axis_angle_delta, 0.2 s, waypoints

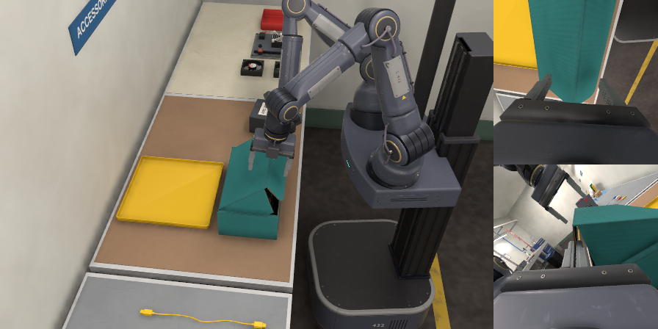R 399 54 167, 16 99 1, 78 -12 -61, 2. L 455 231 210, 13 -2 -99, -98 16 -13, 90. Base. Camera 551 1307 1199, -2 -74 -67, -100 4 0

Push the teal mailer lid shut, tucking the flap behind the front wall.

right position: 0.1 -0.2 -0.1; rotation: -0.97 -0.25 -0.03 0.4; gripper: 0.3
left position: -0.6 -4.4 -0.8; rotation: 0.26 0.96 0.03 0.2; gripper: 8.4
base: 0.0 0.0 0.0
